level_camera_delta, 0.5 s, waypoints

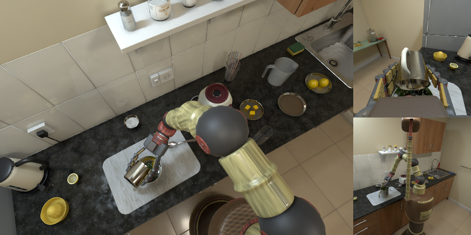R -209 834 126, -56 35 -75, -80 0 60, 78. Base. Camera 1062, -5 90 42, 100 5 0

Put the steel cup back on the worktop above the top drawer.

R472474459552500460491 B500500500
